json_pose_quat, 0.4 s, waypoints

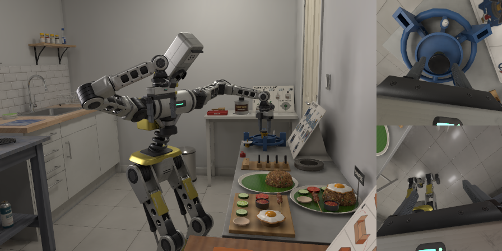R 300 -290 325, 0 0 -100, 0 -100 0, 110. L 258 612 102, 1 1 -100, 94 -35 1, 64. Base. Camera 1213 -1162 534, -65 73 -19, 75 66 -4
{"right": {"position": [0.300, -0.290, 0.325], "rotation": [0.000, -1.000, 0.000, 0.000], "gripper": 0.110}, "left": {"position": [0.258, 0.612, 0.102], "rotation": [0.000, -0.821, -0.572, -0.005], "gripper": 0.064}, "base": [0.000, 0.000, 0.000]}

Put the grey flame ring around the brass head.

{"left": {"position": [0.268, 0.600, 0.121]}}
